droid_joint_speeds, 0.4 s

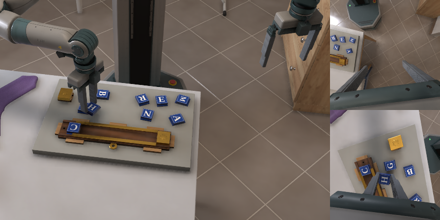R joints 66 58 -69 115 77 -96 11, 538 -338 85, 2 -2 -100, -68 73 -3, 40. L joints 108 34 -95 76 -77 99 -138, 699 256 319, 0 0 -100, 0 100 0, 128. Torso joints 675. Base. Camera 1513 -417 1133, -63 23 -74, 28 96 6

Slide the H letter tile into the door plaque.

[-0.03, 0.23, 0.02, -0.37, -0.01, 0.21, -1.32, 0.77, 0.00, 0.00, 0.00, 0.00, 0.00, 0.00, 0.00, 0.00, 0.000, 0.000, 0.000, 0.000]
